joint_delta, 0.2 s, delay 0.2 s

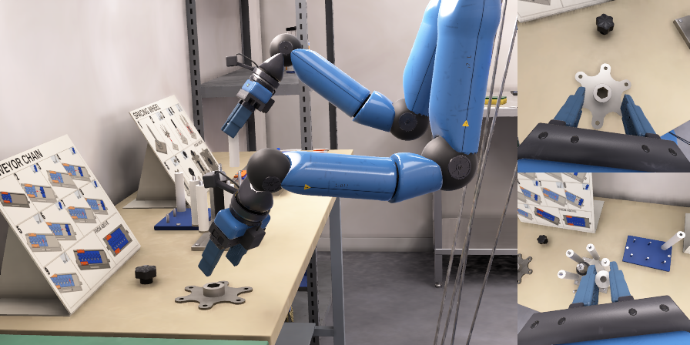R joints -1 13 115 14 -91 162, 598 -153 248, 58 25 -78, 41 -91 1, 22. L joints 22 0 99 29 -78 126, 523 284 70, 50 -30 -81, -51 -86 0, 61. Torso joints 796. Base. Camera 145 1691 517, 20 -96 -19, -98 -20 -5

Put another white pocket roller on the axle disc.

R474486525500489510488 L500500501500500500500 B500500500
